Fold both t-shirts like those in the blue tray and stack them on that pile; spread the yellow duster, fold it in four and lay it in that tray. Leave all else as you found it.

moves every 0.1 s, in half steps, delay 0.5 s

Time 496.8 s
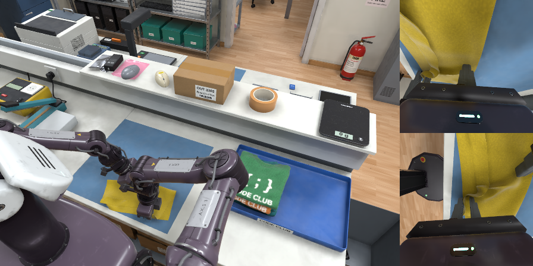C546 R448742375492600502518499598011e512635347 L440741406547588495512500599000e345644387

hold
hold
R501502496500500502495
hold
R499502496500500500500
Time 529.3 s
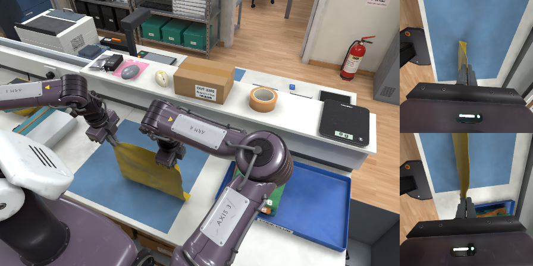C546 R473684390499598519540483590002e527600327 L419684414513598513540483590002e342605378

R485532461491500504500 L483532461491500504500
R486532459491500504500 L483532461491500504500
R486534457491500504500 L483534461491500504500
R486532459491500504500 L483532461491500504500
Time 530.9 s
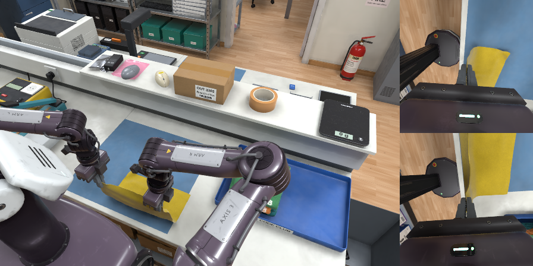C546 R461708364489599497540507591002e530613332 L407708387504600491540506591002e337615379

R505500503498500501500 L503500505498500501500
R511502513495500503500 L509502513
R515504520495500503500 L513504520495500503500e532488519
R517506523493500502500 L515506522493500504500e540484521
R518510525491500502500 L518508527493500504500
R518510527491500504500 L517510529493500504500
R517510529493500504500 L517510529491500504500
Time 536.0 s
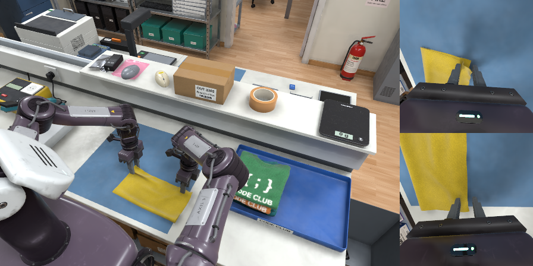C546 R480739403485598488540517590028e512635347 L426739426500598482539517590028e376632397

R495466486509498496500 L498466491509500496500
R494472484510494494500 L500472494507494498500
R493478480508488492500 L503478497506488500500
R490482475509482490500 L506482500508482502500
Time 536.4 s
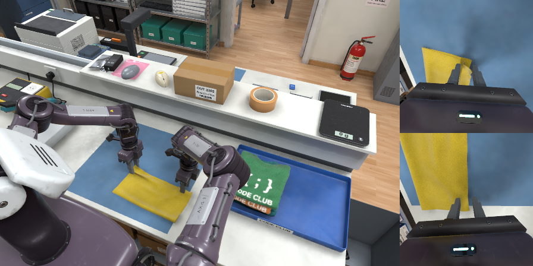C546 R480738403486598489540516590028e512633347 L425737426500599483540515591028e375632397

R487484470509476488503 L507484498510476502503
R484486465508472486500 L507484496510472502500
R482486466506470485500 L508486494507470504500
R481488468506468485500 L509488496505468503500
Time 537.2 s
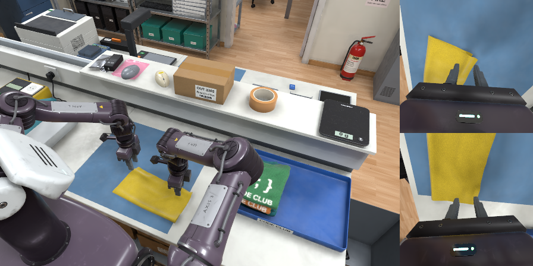C546 R476728395498600501522499598034e518621343 L426728425503600496522503598034e366627395

R478494480505474489500 L509496490500474500500
R474494479507472489500 L511494490500474500500
R472496480507472489500 L511494490500474500500
R473496483507474489500 L514496487500474500500
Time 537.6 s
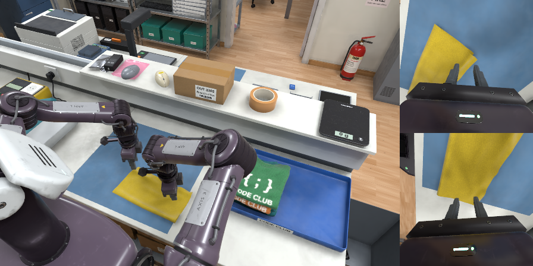C546 R472726389508599507498493600034e513615343 L428726425500600500498500600034e367627395

R473494485504474491500 L512498485500474502500
R473496485504474491500 L512498486500474502500
R474496489505474489500 L514496487500474500500
R473496491505474489500e471502507 L514496485500474500500
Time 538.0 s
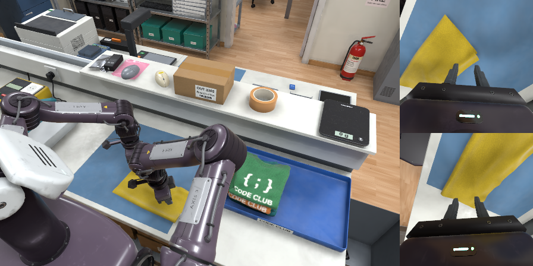C546 R466725384515598515474489596038e508612344 L431725423499600499476500597038e368628396

R472496495504474491500e483514508 L515498483500474500500e518492501
R476500498504474493500e491524510 L517498484501474502500e523484500
R479500501504474491500e491524510 L519498484501474502500e524494502
R477502502504474491500e481520510 L520502480500472502500e522506502
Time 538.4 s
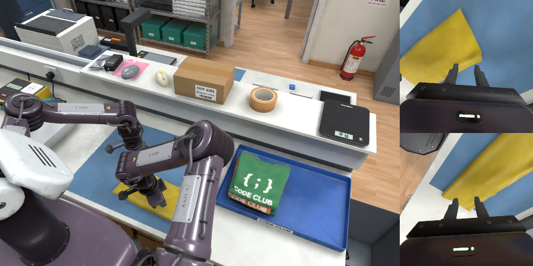C546 R460724381519596522454488588038e501610346 L433725421499600499457500590038e370629396

R472506505502474490500e479520509 L522506477498472501500
R472508505502472490500e481528510 L525508473498470501500
R474510504502472490500e480520507 L526510472498470501500e531506502
R476510504504474491500e476512506 L526512472498472501500e533498498
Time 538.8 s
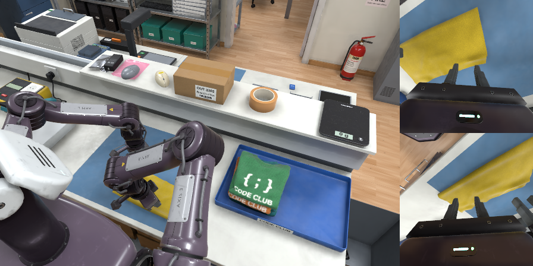C546 R454724381520593529437490577038e496612347 L437725418498600499440500580038e373628396

R476510504504476493500e482518506 L527510474500472502500
R479512503502478492500e492526506 L525510473498474501500
R481512501502480492500e490524506 L523512475498478501500
R483510502501484494500e491518504 L520510480498482501500
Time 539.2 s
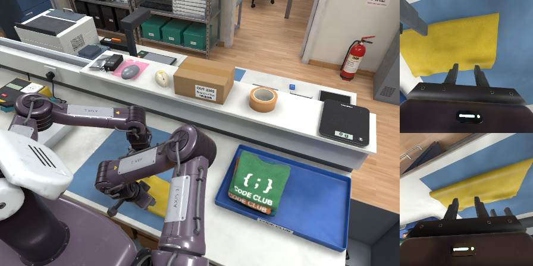C546 R448726383521591535422494562038e492617349 L442727413498600497423500564038e377629397

R487506501501488496500e495516503 L515508483500488500500
R494502499e500510502 L507502489500494500500
R499500498502498500500e504506501
hold
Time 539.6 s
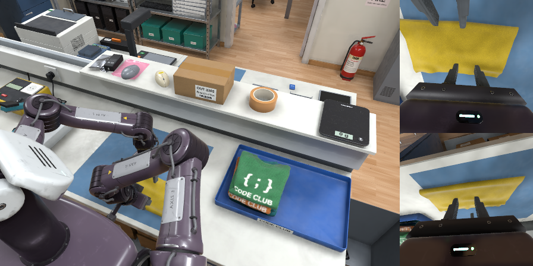C546 R444728384520589540413498548038e487621351 L446729408497600495413500549038e383630397

hold
hold
hold
R502502500500502500500 L504502499500502500500
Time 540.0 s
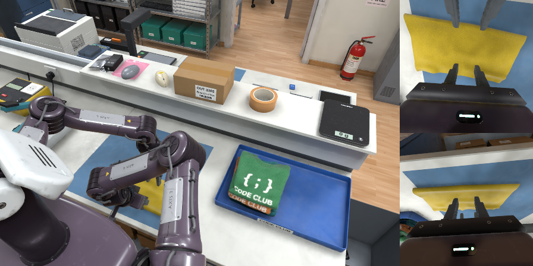C546 R441730385519588543408500540038e486624351 L450731406497600493408500540038e385632397

R503506503500504500500 L506508501500504500500
R505510505500504500500 L507512504500504500500
R505512505500506500500e503522503 L509512504500504500500
R505514505500506500500e507532504 L509514504500506500500
R507516506500504500500e510528502 L509516504502506500500
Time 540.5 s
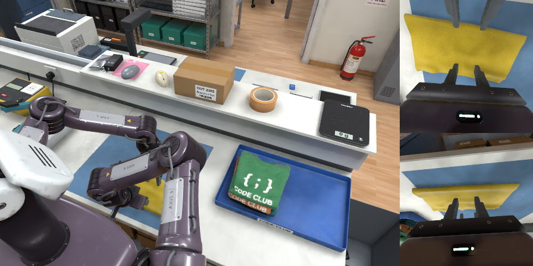C546 R441730385519588543408500540038e486624351 L450731406497600493408500540038e385632397

R505516503500504500500e506524501 L508516502502504500500
R504516501e500518502 L506514501500504500500
R500514500e500518502 L502514500
R499514498e503522503 L500516498
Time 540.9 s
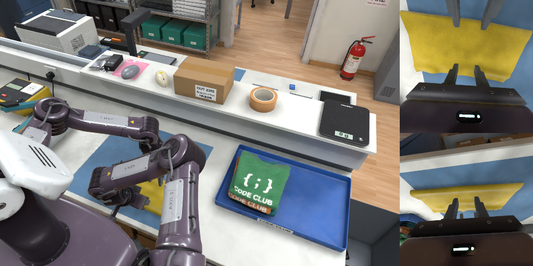C546 R441732386520588542410500543038e486627352 L451733407497600493410500543038e388633397

R501516496e508524502 L501516496
R502516499e510524502 L500514498
R502512499 L500512498
R501508496 L500510498
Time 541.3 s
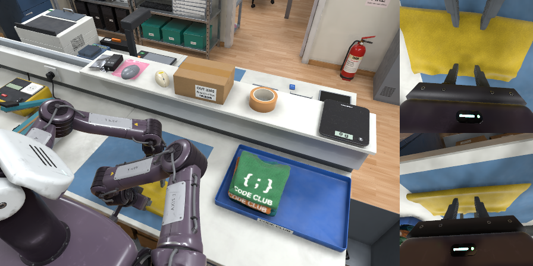C546 R442737388522588541411500546038e487632352 L453738408497600493412500547038e391635397

R499506496
hold
hold
hold
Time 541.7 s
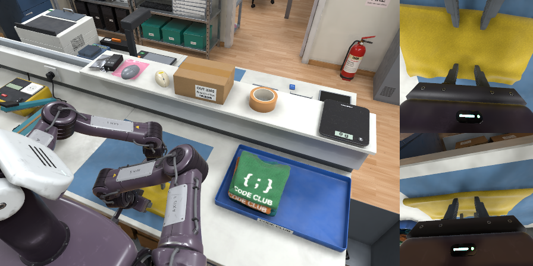C546 R442740388522588541411500546038e487637352 L453741408497600493412500547038e391637396

R500504498500500502496 L499506496500500500497
hold
L501506496500500500496
hold
hold
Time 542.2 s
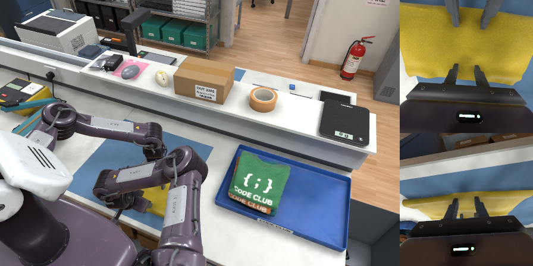C546 R442741388522588542411500546038e487638352 L453742408497600494412500547038e392638396

L499506498
R501504496500500500495 L499506498500500502495
hold
hold
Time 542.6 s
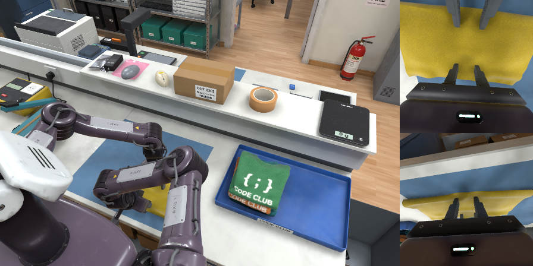C546 R442741388521588542411500546035e488638352 L453742408497600494412500547037e391638396

hold
R499504496498500501495 L499506498500500500495
hold
hold
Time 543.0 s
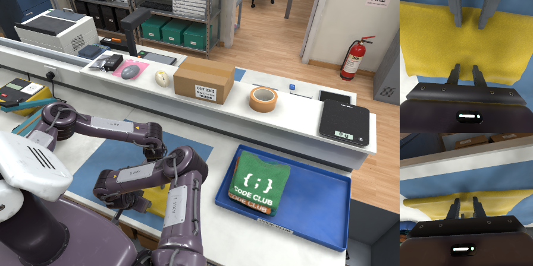C546 R442741388522588542411500546030e487638352 L453742408497600494412500547030e392638396

hold
R500504498500500500494 L497506497500498502494
hold
hold
hold
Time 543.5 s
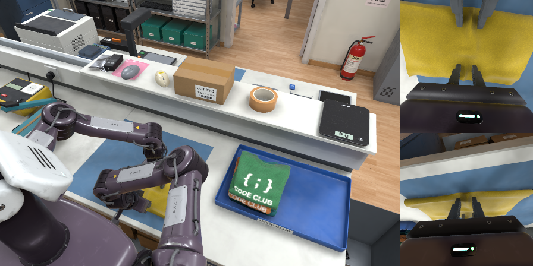C546 R442741388521588542411500546026e487638352 L453742408497600494412500547026e391638396

R500504498500500502495 L499506496500500500495
hold
L497506497
R499504498498500500500
R499504498498500500495 L497506497500500502494
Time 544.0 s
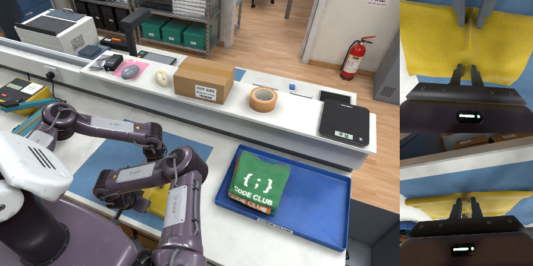C546 R442741388522588542411500546021e487638352 L453742408497600494411500546021e392638396

hold
hold
hold
R501502496500500500496 L497506497500500502497
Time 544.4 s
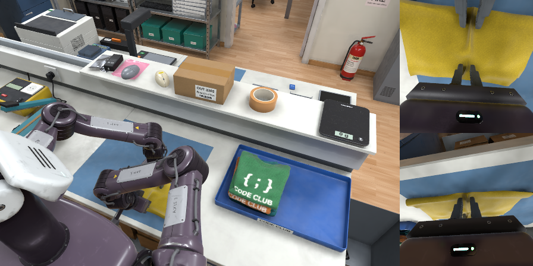C546 R442741388521588542411500546017e488638352 L453742408497600494411500546017e391638396

L497506497500500502497
hold
hold
R500504498500500500495 L497506497500500500495
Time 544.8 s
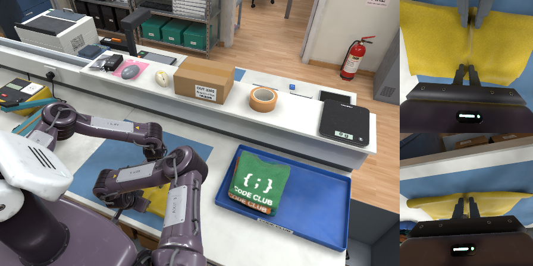C546 R442741388522588542411500546013e487638352 L453742408497600494411500546012e392638396

L497506497500500500495
hold
L497506497500500502500
hold
R501504496498500501490
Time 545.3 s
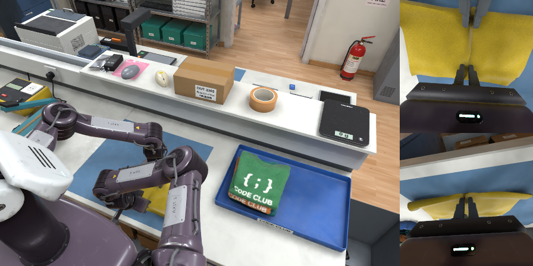C546 R442741388522588542411500546008e487638352 L453742408497600494411500546009e392638396

hold
hold
R501502496500500500500
hold
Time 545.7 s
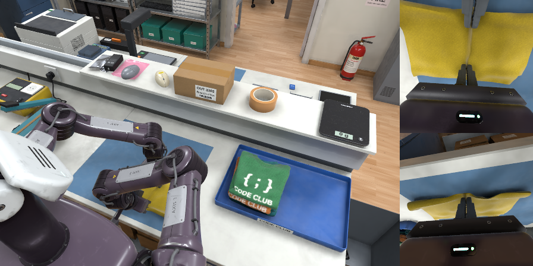C546 R442741388522588542411500546002e487638352 L453742408498600494411501546002e391638396

hold
hold
hold
hold
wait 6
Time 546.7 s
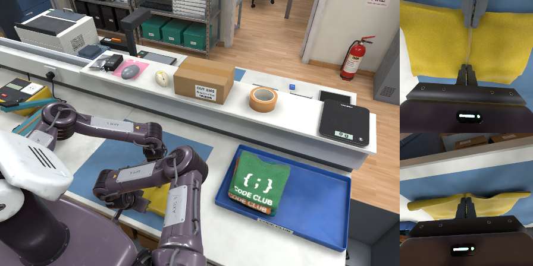C546 R442741388521588542411500546002e487638352 L453742408497600494411500547002e391638396

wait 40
R501498496 L497502497
R501494496 L497498497
R502490499 L497492497
R500488498 L499488496
R500488494 L500488494
R499490489 L496490491
R496494484500498500500 L493492486500498500500
R492496482 L492494482
R492496482500498500500 L492498482500498500500
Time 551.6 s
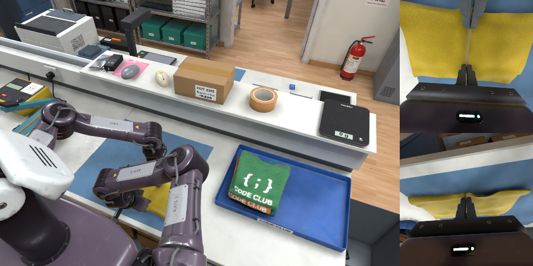C546 R442740388521588542411500546002e488637352 L453741408497600494411500546002e391637397

R494500482 L494500484500498500500
R496502484 L494502484500498500500
R496504484500498500500 L495504486
R495504486 L497504489
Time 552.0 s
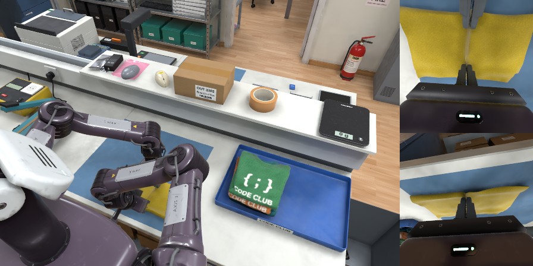C546 R441738386521588542411500545002e488636352 L452739406497600494411500546002e389636397

R496504491 L496502491
L498502493
hold
hold
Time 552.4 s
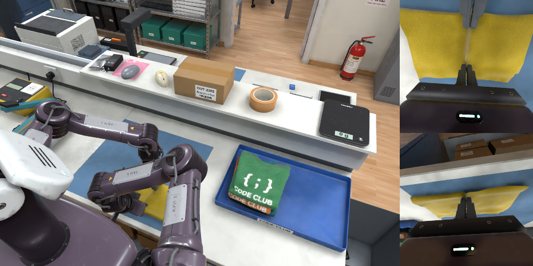C546 R440738383521588542410500544002e487637352 L450739403497600494410500544002e387637397

hold
R501500496500500500515 L501500496500500500506
R501502496500500500523 L500500498500500500525
L500498498
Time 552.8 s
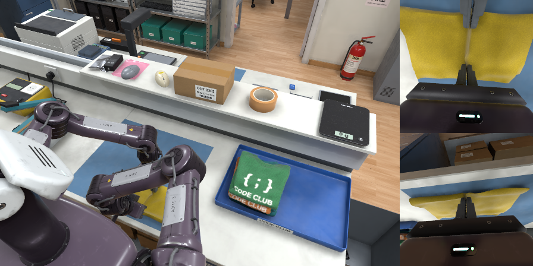C546 R439739381521588542410500544002e486637352 L449740402497600494410500544002e386637397

R502498499502500500528 L500494498500500502532
R502496500 L502488499497500503500
R503496503 L504482501493498502522
R505496505 L505480505491500504500
R506496508 L504480509490500506500
R506496510 L506480510492500506500e532484496
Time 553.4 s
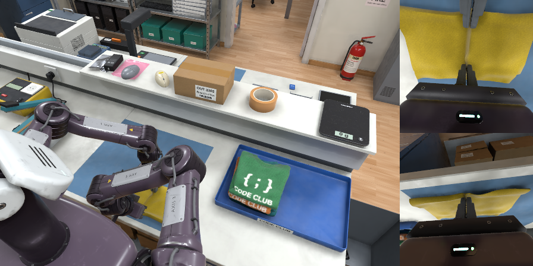C546 R439739381521589542410500544002e486638352 L449740402497600493410500544002e386637397

R506496510 L506482510493500504500e530480495
R508498508 L508486508493500504500e532488496
R508500508 L506490508493500504500e533494494
R508502510 L506492508495500503500e529498493
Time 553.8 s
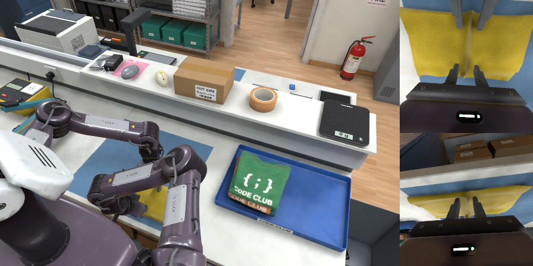C546 R440739382521588542410500544030e487637352 L450737403495599489410500544035e388636397

R507502512 L506494508496500501500e522500495
R506504510 L504494507
R505504505 L503498505498500501500
R504502501 L502498500
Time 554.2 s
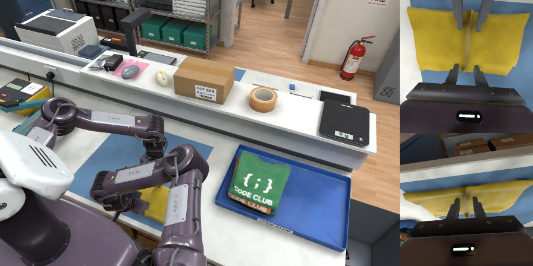C546 R441738385520588542410500544030e488636352 L451734406491598482410500544035e394633396

hold
hold
R500498498
hold
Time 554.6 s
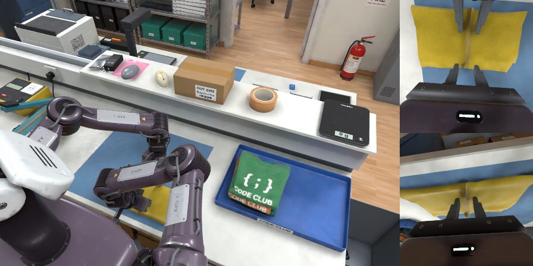C546 R442739388520588542410500544030e489637352 L452733408490597479410500544035e398632395

hold
R500498498
hold
hold
R500500498
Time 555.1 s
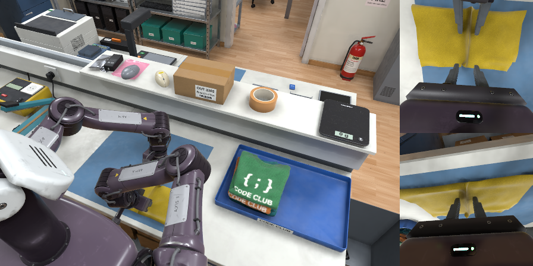C546 R443740389520588542410500544030e489637352 L452733409489597478410500544035e399632395

R502504500
R503506503
R502506500500500500508
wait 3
R501502496500500500517
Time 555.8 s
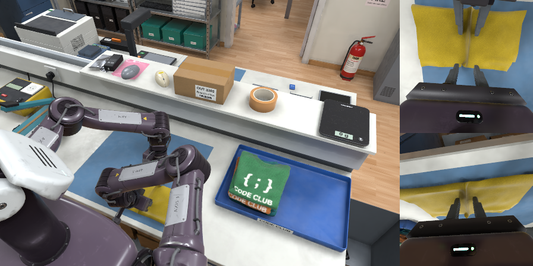C546 R443740389521588542410500544030e489637352 L452733409489597478410500544035e399632395

hold
R500502494
R499502489
R495502486
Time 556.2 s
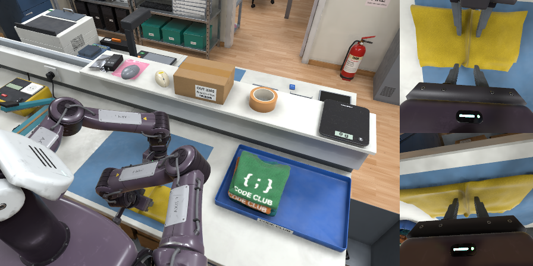C546 R443741389521588542410500544038e489638352 L452733409490597478410500544035e399632395

R494502484
R494502484
R496502484
R496502484
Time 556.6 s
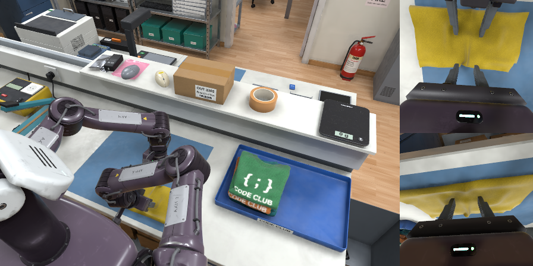C546 R443741389521588543410500544054e489638352 L452733409489597478410500544035e399632395

R494502484
R494502484
R494502484
R495502486
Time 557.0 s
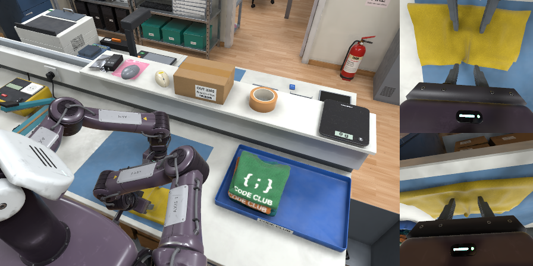C546 R442741387521588543410500544054e488638352 L453733409489597478410500544035e399632395

R495502486
R495504486
R497502489
R499502489
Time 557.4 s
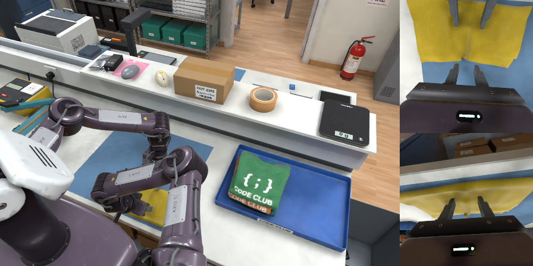C546 R441741385521588543410500544054e487638352 L453733409489597478410500544035e399632395

hold
hold
hold
L498500493498500501500
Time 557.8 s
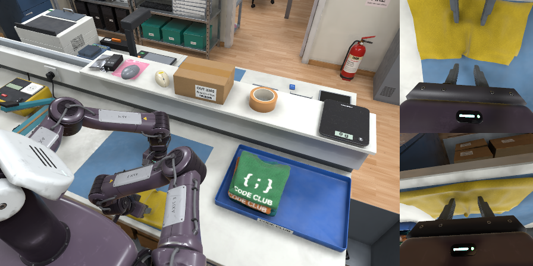C546 R440741383521588543410500544054e486639352 L453733409489597478410500544035e399632395

R499500496 L497500489497498503497
R499498496 L494502484495498503500
R501496496 L492502482493498502500
R501494496 L492504482493498504500
R501492496 L493504480493498504496
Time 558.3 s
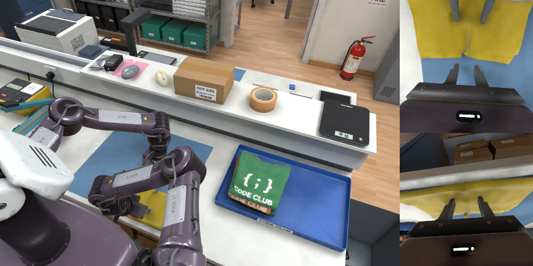C546 R440741382521588543410500544054e486639352 L452733409489597478410500544035e399632395

L491506477491498504500e511506497
R499496496 L491506477491498504500e513502497
R498496493 L491506479491500504500e515504498
R498498491 L491506479491500504500e516506496
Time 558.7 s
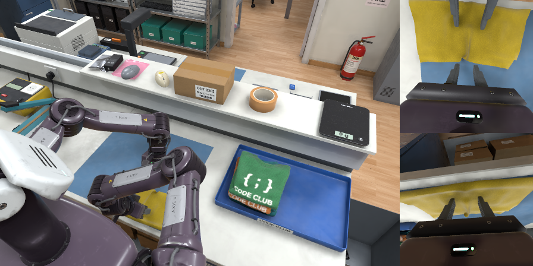C546 R440740382521588542410500544055e486639352 L451733406488596473410500543032e399633395

R496500484 L489510479490500506500e520508493
R494498482 L491510479490500506500e523508491
R496498484 L494510484493500504500e520512495
R495500488 L495512488495500503500e517512496
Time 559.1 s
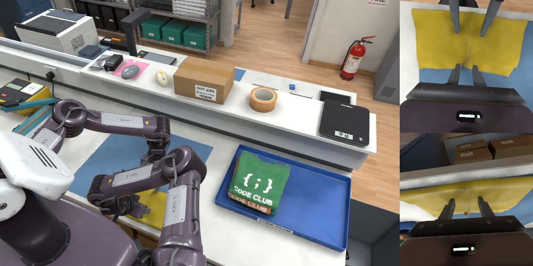C546 R439739382521588542410500544055e486638352 L449735402485593467409500542028e401634395

R496504491 L496514491
R500506494 L499514496
R501506496 L501512496
R500506498 L501508496
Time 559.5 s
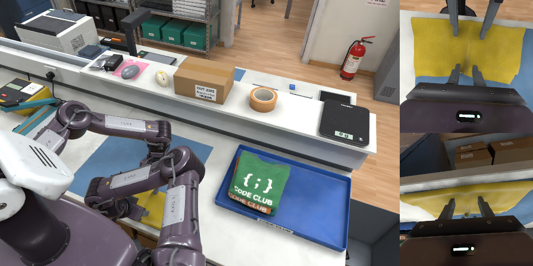C546 R438739379521588542410500544055e485638352 L447737398482590460409500542028e403635394

L499506496500500500497
hold
hold
hold
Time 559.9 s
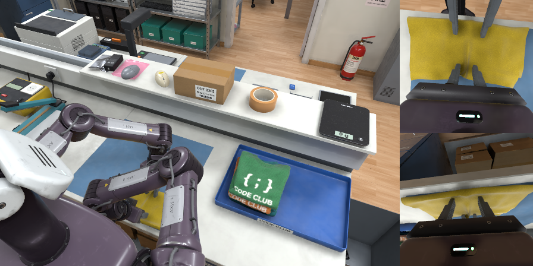C546 R438741378521588542410500544055e484639352 L447741397481589459409500542028e405637393

hold
hold
L499506496500500500509
hold
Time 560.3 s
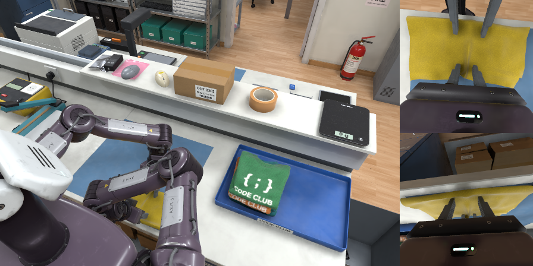C546 R438741378521588543410500544055e484639352 L447741397481589458409500541027e405637393

L499506498
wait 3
L497506495502500500509
L497506497
hold
hold
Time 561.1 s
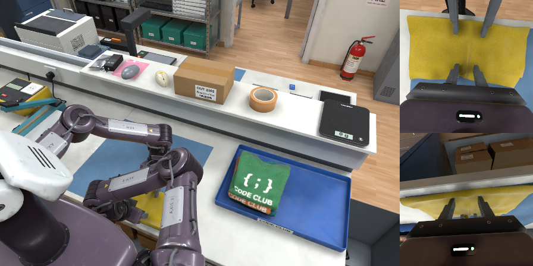C546 R438741378521588543410500544055e484640352 L447741397481589458409500541034e406637393

L499506496500500500508
L497506497
hold
hold
L497506497500500500509
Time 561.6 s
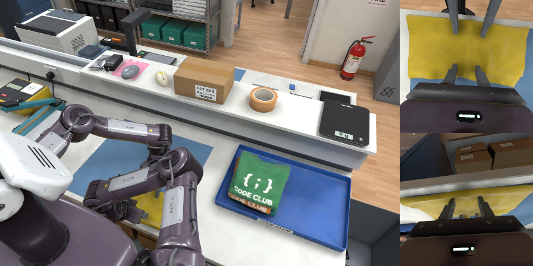C546 R438741378521588542410500544055e484639352 L447741397481589459409500541042e405637393

hold
hold
hold
hold
